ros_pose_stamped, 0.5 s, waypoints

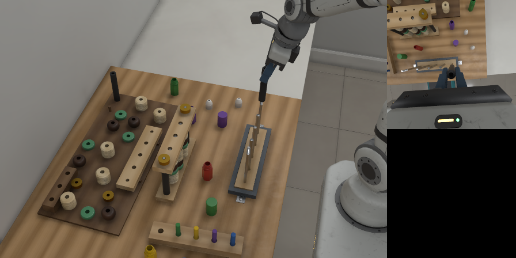R 370 -230 246, 29 1 -96, 0 -100 -1, 18. Base. Camera 274 777 1082, 19 -66 -72, -96 -27 -1
pose: {position: {x: 0.3696, y: -0.2303, z: 0.2455}, orientation: {x: -0.989, y: -0.002, z: -0.148, w: 0.004}}
gripper: {position: 0.0181}
base: {forward: 0.0000, left: 0.0000, turn_left: 0.000}

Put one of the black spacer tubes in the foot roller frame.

pose: {position: {x: 0.3697, y: -0.2301, z: 0.1681}, orientation: {x: -0.989, y: -0.002, z: -0.145, w: 0.000}}
gripper: {position: 0.0000}
